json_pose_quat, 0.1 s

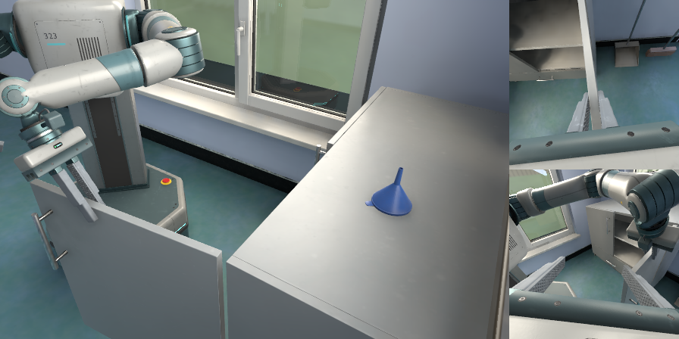R 529 -103 900, -19 89 -42, 96 8 -25, 128. L 721 90 777, 31 39 -87, 78 -63 0, 18. Camera 1372 266 1296, -80 19 -56, 22 98 2
{"right": {"position": [0.529, -0.103, 0.900], "rotation": [0.463, -0.616, -0.573, -0.280], "gripper": 0.128}, "left": {"position": [0.721, 0.090, 0.777], "rotation": [0.111, -0.871, -0.418, -0.232], "gripper": 0.018}}

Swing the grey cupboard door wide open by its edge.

{"right": {"rotation": [0.462, -0.616, -0.573, -0.280]}, "left": {"position": [0.721, 0.089, 0.777], "rotation": [0.112, -0.871, -0.418, -0.232], "gripper": 0.036}}
